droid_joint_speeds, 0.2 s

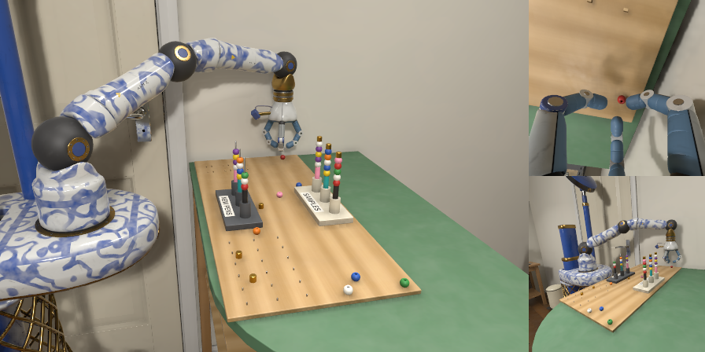R joints -43 61 -37 46 32 81 -55, 603 304 47, -1 -2 -100, 31 95 -2, 30, tips 0 -23 132, 20 11 132, -20 12 133. Torso joints 488. Base. Camera 275 -876 446, 21 90 -37, 97 -22 1

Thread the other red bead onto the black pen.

[0.06, 0.20, 0.06, -0.28, 0.01, 0.02, 0.08, 0.79, 0.000, 0.000, 0.000, 0.000, 0.000, 0.000, 0.000, 0.000, 0.000, 0.000, 0.000, 0.000, 0.00]
